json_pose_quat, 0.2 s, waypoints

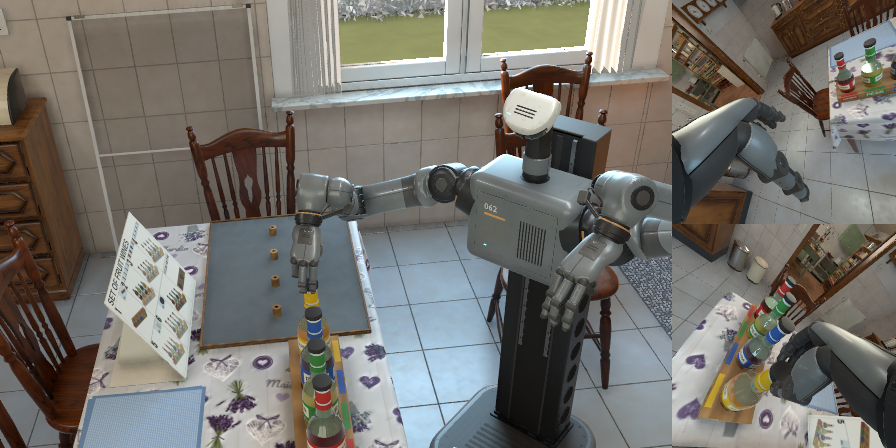R 533 -302 270, 5 -4 -100, 84 54 3, 30, tips 16 22 123, 25 68 124, 6 69 124, -14 43 56. L 461 299 459, 1 -1 -100, -99 17 -1, 96, tips 17 13 122, 29 -106 123, 6 -107 125, -18 -107 121. Base. Camera 1533 724 1321, -62 -58 -53, -66 75 -4
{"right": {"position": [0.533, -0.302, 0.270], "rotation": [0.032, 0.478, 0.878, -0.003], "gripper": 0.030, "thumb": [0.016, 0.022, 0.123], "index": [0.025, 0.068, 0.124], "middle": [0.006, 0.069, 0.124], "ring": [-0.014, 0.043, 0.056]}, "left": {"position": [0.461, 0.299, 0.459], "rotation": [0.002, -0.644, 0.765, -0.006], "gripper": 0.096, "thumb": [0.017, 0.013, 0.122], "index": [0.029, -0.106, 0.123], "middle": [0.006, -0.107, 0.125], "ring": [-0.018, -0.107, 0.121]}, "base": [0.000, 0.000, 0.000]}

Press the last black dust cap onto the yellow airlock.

{"right": {"position": [0.533, -0.302, 0.271], "rotation": [0.030, 0.478, 0.878, -0.004], "gripper": 0.017, "thumb": [0.017, 0.026, 0.122], "index": [0.025, 0.066, 0.124], "middle": [0.006, 0.067, 0.123]}, "left": {"position": [0.461, 0.298, 0.459]}}
